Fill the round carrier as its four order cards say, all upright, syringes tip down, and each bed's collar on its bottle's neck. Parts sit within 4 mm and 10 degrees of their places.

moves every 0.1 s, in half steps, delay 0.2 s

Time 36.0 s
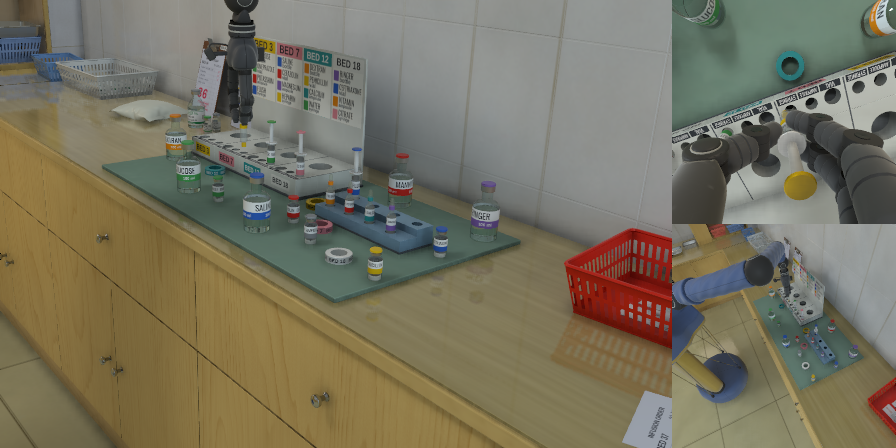C520 R442598694500600504472497596003t500488677i515511678m485515677e451477588

R498496500
R496496498
hold
R496498498
R498504496
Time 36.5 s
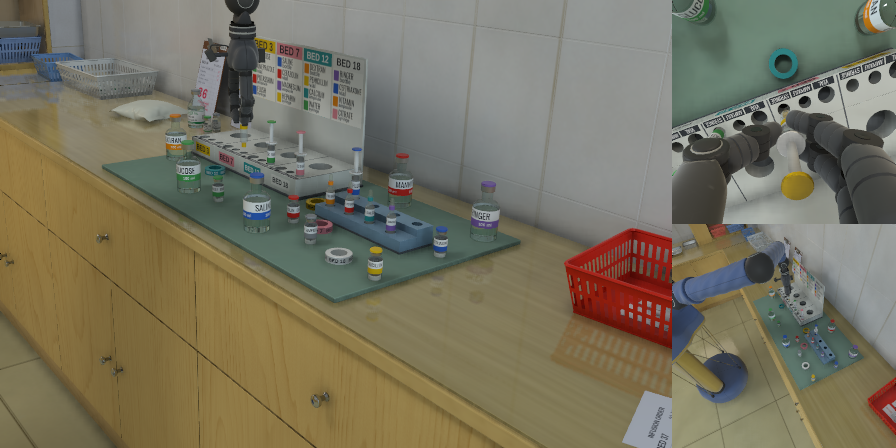C520 R442599697500600504472496596003t500488677i515511678m485515678e451476591

R498510494
R498512496
R498516498
R498522498
R498528498
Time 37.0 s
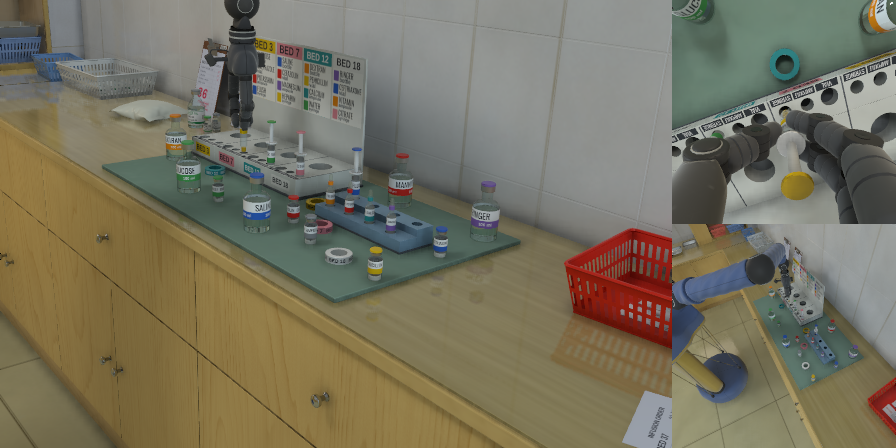C520 R442602696500600504472496596003t500488677i515511678m485515678e451477591

R498534498
R496534498
R496524500
R498514500
hold
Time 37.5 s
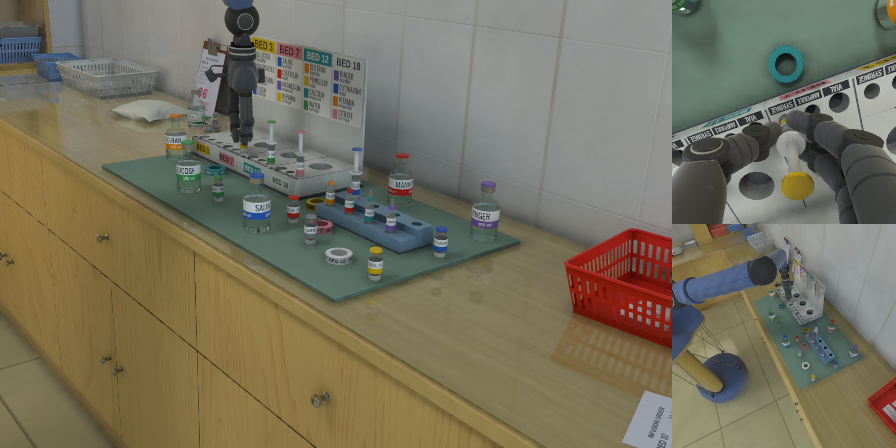C520 R442612696500600504472496596003t500488677i515511678m485515678e452480593

hold
hold
hold
R496498498500498500500t500504498i500497499m500496498
Rt500501500i500499500m500499500
R498498498500498500500t500499500i500501500m500501500
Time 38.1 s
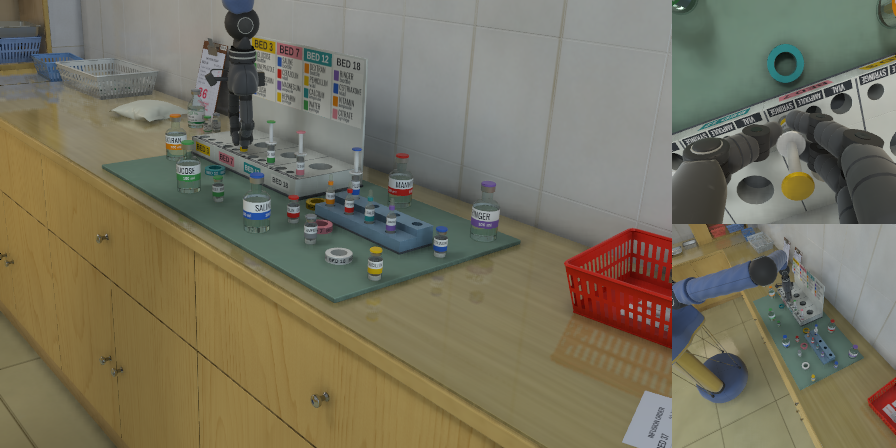C520 R442613696500600504472496596003t500488677i515511678m485515678e452481594

Rt500498500i500503500m500503500
Rt500496500i500504500m500504500
Rt500493500i500507500m500506500
Rt500486500i500516500m500515500
R496494498t500481499i500520499m500519500
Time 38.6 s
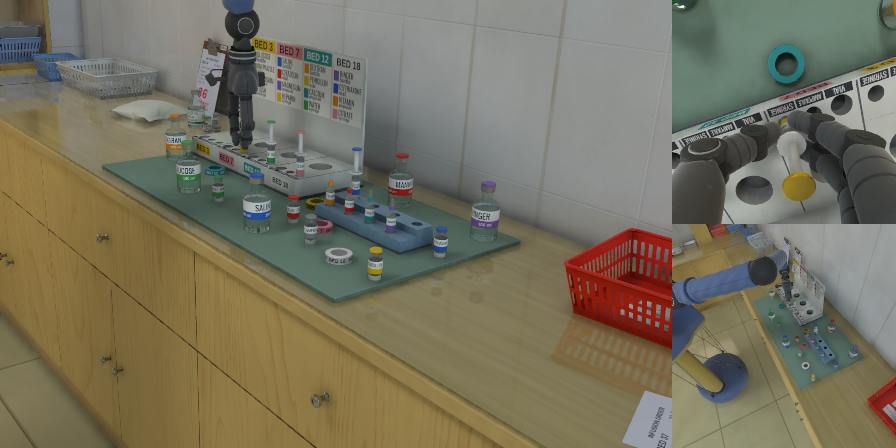C520 R442613696499600504471496596007t500486677i515513678m485517678e452481594

R494482502i500515500m500513500
R492464504500502498500m500504500
R492436506
R496414502
R504404490
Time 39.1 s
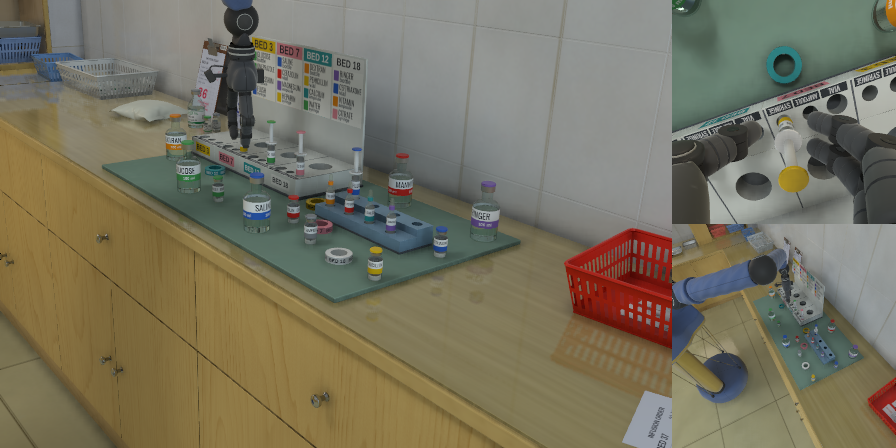C520 R442611697500600504471496596047t500465676i515533678m485536678e452479594

R517408476498500500500
R535424459496500502500
R550444445494500500500e481454459
R560462432494500500500e463416467
R566470422494500498500e465426461
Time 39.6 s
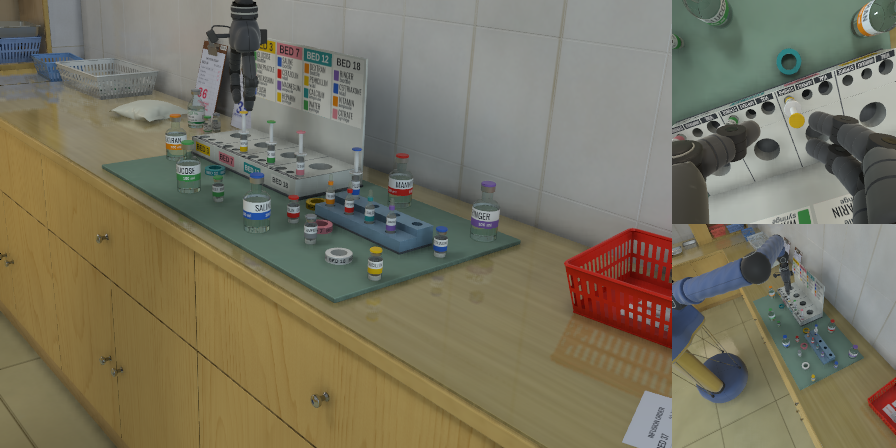C520 R444589694500600504471496596048t500464676i515534678m485535678e450473584

R570482418e481470449
R572494416e492494446
R574502416
R572504416
R570506418
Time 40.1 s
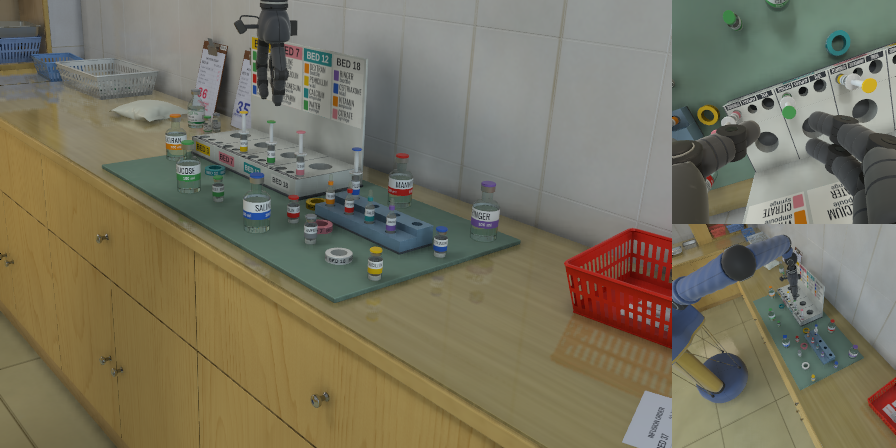C520 R464582672500600501471499596048t500464676i515534678m485535678e442459569

R568508418
R570510418
R570510418
R570512418e492494486
R570514420498500498500
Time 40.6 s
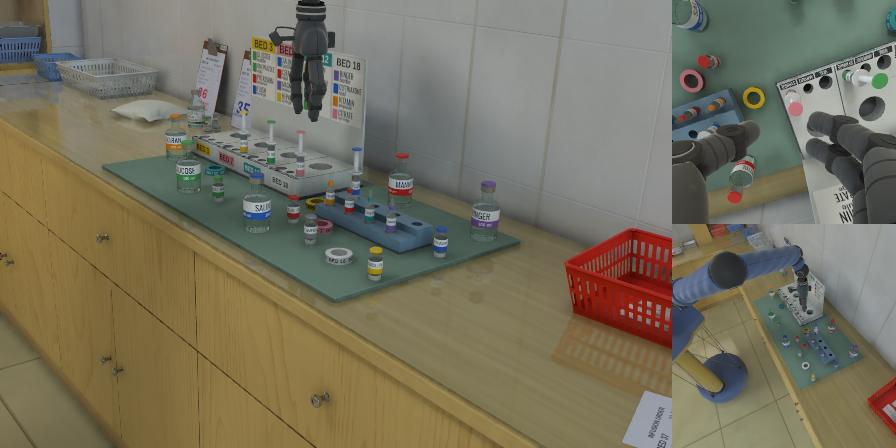C520 R484585650500600501471499596048t500464676i515534678m485535678e439457556

R566514422
R562514428
R546510445
R527506467
R510502484
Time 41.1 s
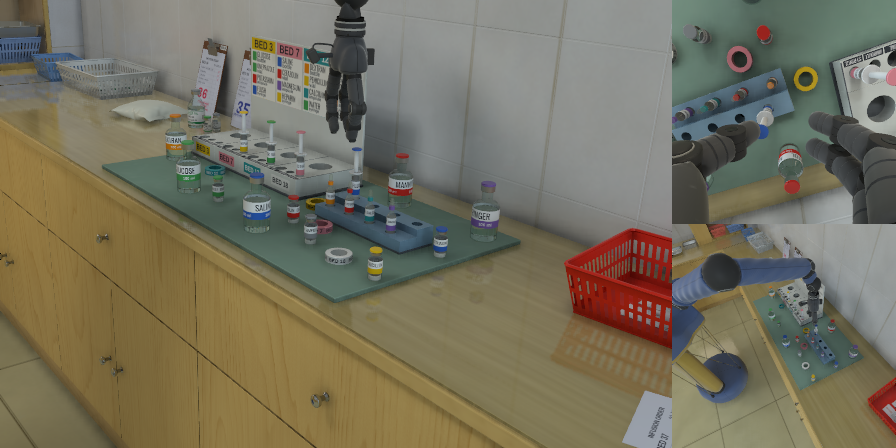C520 R501589631499600500471499596048t500464676i515534678m485535678e436455551

hold
hold
hold
hold
R498520498t500504500i500495500m500496500
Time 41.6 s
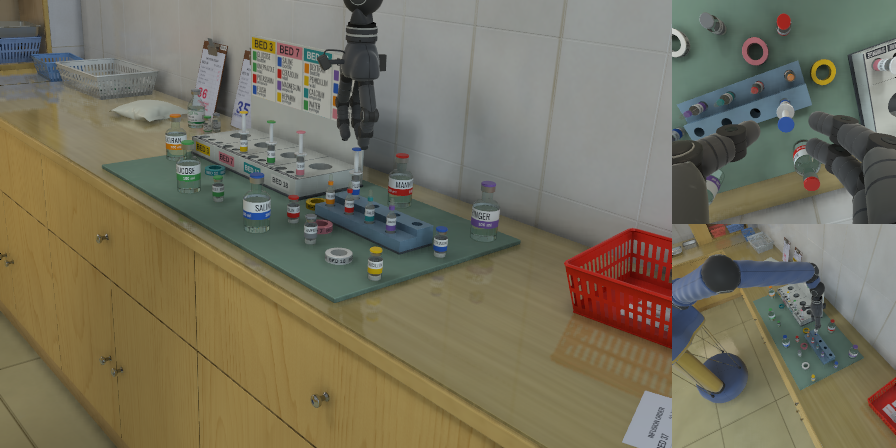C520 R507591624500600500471500596048t500464676i515534678m485535678e436456550

R498546498
R498570498t500504500i500495500m500496500
R498580498t500504500i500495500m500496500
R496568500t500504500i500495500m500496500
R498546498t500504500i500495500m500496500
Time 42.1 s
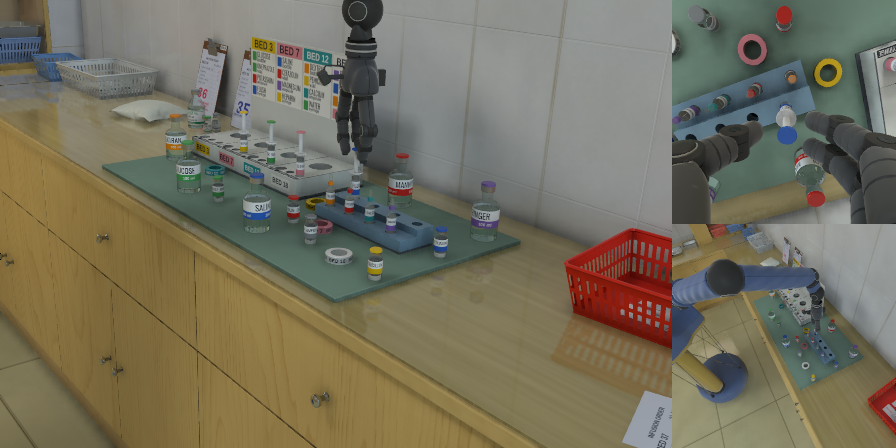C520 R507600624500600500471500596040t500468676i515530678m485531678e439461551

R498524498t500504500i500495500m500496500
R496512498t500504500i500495500m500496500
R496504498t500504500i500495500m500496500
Rt500504500i500495500m500496500
Rt500504500i500495500m500496500
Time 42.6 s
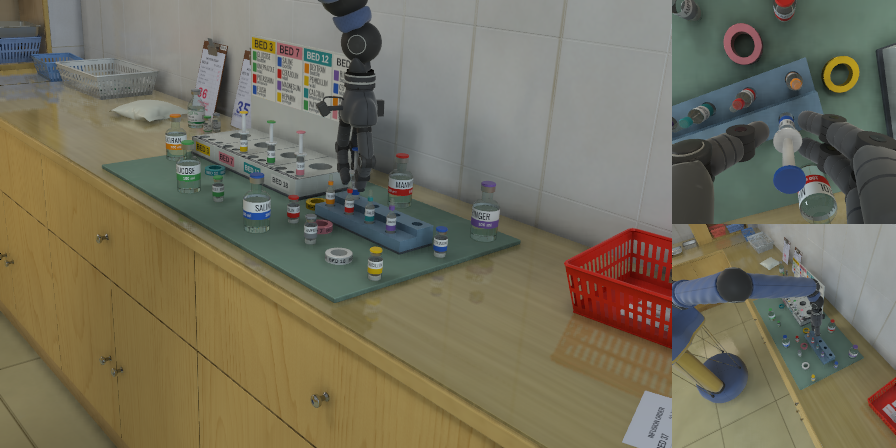C520 R507613624500600500471500596028t500474676i515523678m485525678e443468552

Rt500504500i500495500m500496500
Rt500504500i500495500m500496500
Rt500504500i500495500m500496500
Rt500504500i500495500m500496500
Rt500504501i500495500m500496501
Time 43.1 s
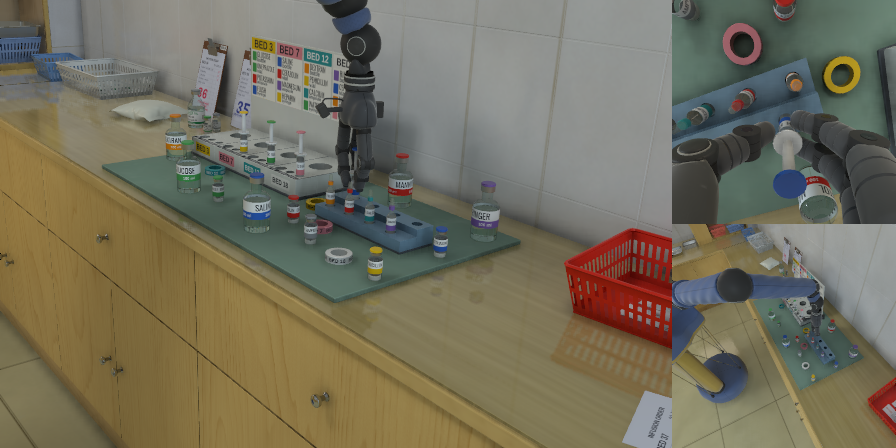C520 R507613624500600500471500596015t500480676i515515678m485519678e443468552

Rt500504501i500495500m500496501
R498494500t500499500i500495500m500495500
R498484500t500503498i500497498m500497498
R498466498t500507496i500496497m500496497
R496440498t500511495i500495497m500495497
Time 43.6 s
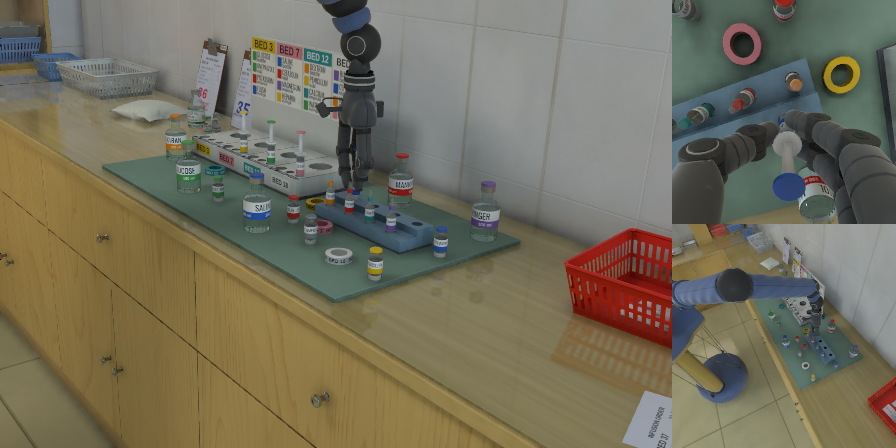C520 R507613624500600500471500596006t500484677i515509679m485515679e443468552

R494416502m500494498
R479406519t500508497
R463408539m500493497
R450416553
R444424560m500492497e491474522
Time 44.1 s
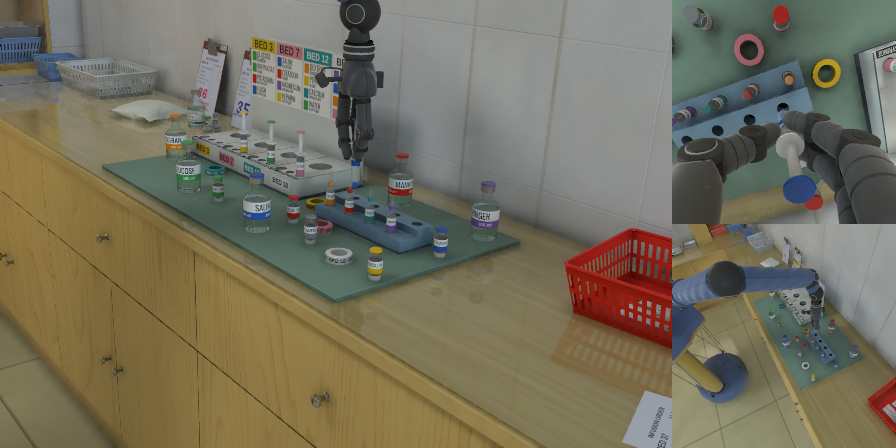C520 R505597626500600500471500596003t500486675i515508677m485515678e438459550

R438436566e495480526
R434444568e501490524
R432454572502500502500e505498526
R430464576e509502530
R428474578502500502500e513508536
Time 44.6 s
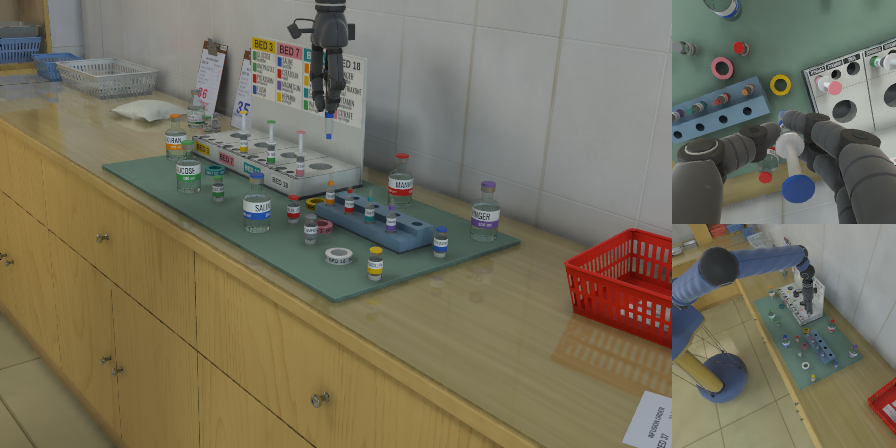C520 R492579641501600500471500596003t500486675i515508677m485514678e435451554

R426480580e517512540
R426486578e517514544
R424490580504500502500e517514548
R424492580
R426492580
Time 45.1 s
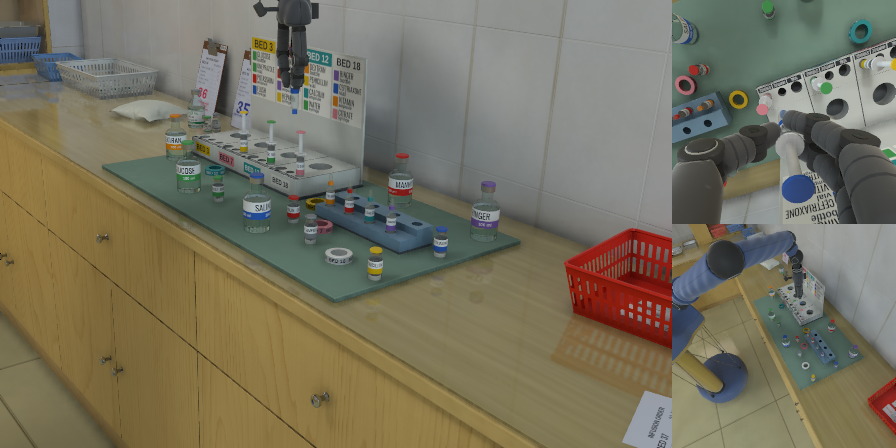C520 R471571665501600501471500596003t500486675i515508677m485514678e437451564

R426496580
R424500580
R426506580504500500500
R428512578e500500574
R430526576504500502500e498502578
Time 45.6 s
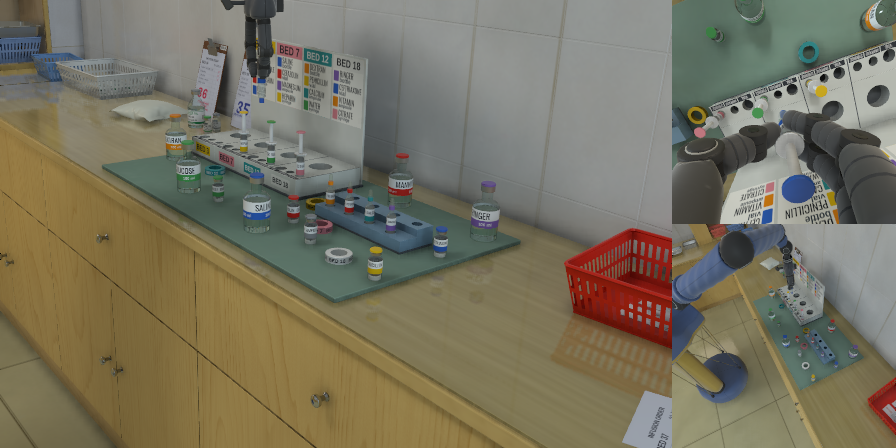C520 R453571685500600501472499596003t500486675i515508677m485514678e439451582

R432540572
R440560562
R446572554
R455580547504500500500
R461578539
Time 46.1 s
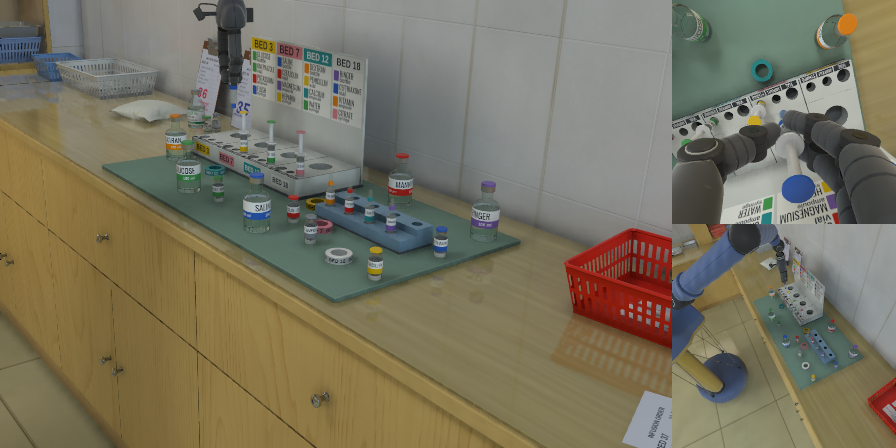C520 R435579707500600502472498596003t500486675i515508677m485514678e438451604

R471558525
R484534514
R492512504
R498502498
hold
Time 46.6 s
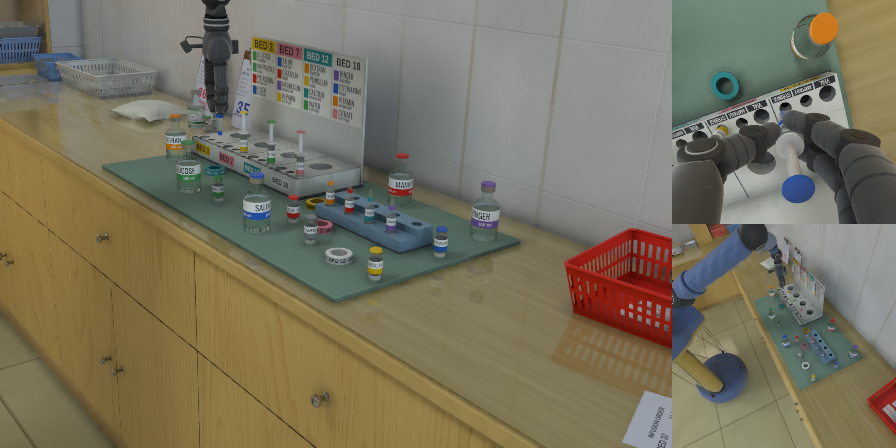C520 R425598718501600503472497596003t500486675i515508677m485514678e438457620

R498498498502500500500
hold
hold
R498504498502500502500
R498510498504500502500
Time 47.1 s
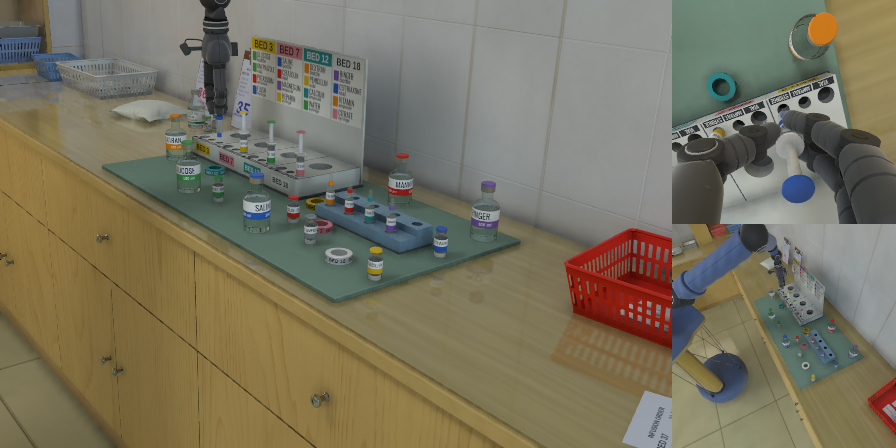C520 R424600718500600504472496596003t500486675i515508677m485514678e439458620

R498514498
R498514498502500500500
R498520498
R498528498
R498532498
